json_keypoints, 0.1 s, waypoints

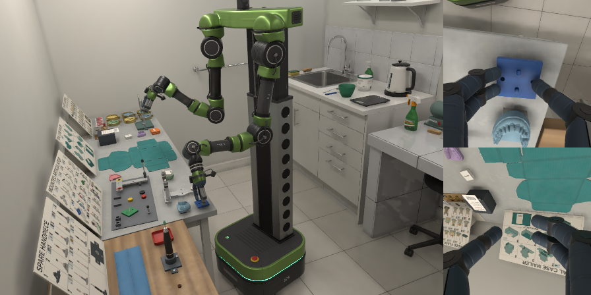R 387 -561 1094, 41 -46 -79, 38 87 -31, 36, tips 0 -27 146, 12 26 147, -12 26 146. L 489 188 832, 0 0 -100, 24 97 -1, 37, tips 0 27 145, 12 -27 147, -12 -28 147. Base. Camera 1191 1432 1705, -51 -76 -40, -81 59 -8
{"right": {"points": [337.7, -506.2, 1188.6, 376.8, -585.5, 1102.9, 398.0, -536.8, 1085.6], "thumb": [0.0, -27.3, 145.8], "index": [11.5, 25.6, 146.7], "middle": [-11.5, 25.7, 146.5]}, "left": {"points": [489.3, 188.2, 951.8, 496.0, 215.3, 831.7, 482.0, 159.8, 832.0], "thumb": [0.0, 26.8, 145.5], "index": [11.5, -27.5, 147.0], "middle": [-11.5, -27.5, 146.9]}, "base": [0.0, 0.0, 0.000]}

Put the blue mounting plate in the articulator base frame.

{"right": {"points": [338.1, -507.6, 1188.9, 377.1, -586.8, 1102.9, 397.8, -538.0, 1085.5], "thumb": [0.0, -27.1, 145.8], "index": [11.5, 25.1, 146.6], "middle": [-11.5, 24.9, 146.4]}, "left": {"points": [497.8, 95.2, 978.9, 503.3, 114.9, 858.8, 493.2, 73.8, 859.0], "thumb": [0.0, 12.2, 140.9], "index": [11.5, -15.3, 143.9], "middle": [-11.5, -15.2, 143.9]}, "base": [-0.1, -0.1, -0.001]}
